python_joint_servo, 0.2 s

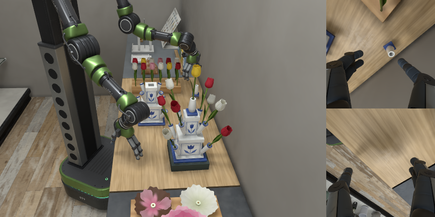R joints 18 24 43 -6 -107 -10, 476 -358 90, -1 1 -100, 99 -14 -1, 126, tips 0 -75 146, 12 74 147, -12 74 147. L joints 4 9 78 -33 -68 -110, 560 296 161, 4 -7 -100, 43 90 -5, 78, tips 0 48 145, 12 -47 146, -12 -46 146. Torso joints 845. Base. Camera 935 -1045 873, -32 76 -57, 92 40 2
right.servo_j([0.309, 0.422, 0.752, -0.111, -1.873, -0.171])
right.gripper.move(0.126)
right.move_thumb(0.000, -0.075, 0.146)
right.move_index(0.012, 0.074, 0.147)
right.move_middle(-0.012, 0.074, 0.147)
left.servo_j([0.062, 0.166, 1.353, -0.579, -1.180, -1.923])
left.gripper.move(0.078)
left.move_thumb(0.000, 0.048, 0.145)
left.move_index(0.012, -0.047, 0.146)
left.move_middle(-0.012, -0.046, 0.146)
torso.move(0.845)
base.move(0.000, 0.000, 0.000)

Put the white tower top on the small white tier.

right.servo_j([0.309, 0.420, 0.755, -0.111, -1.874, -0.171])
left.servo_j([0.078, 0.315, 1.062, -0.686, -1.135, -1.793])
left.move_thumb(0.000, 0.049, 0.145)
left.move_middle(-0.012, -0.047, 0.146)
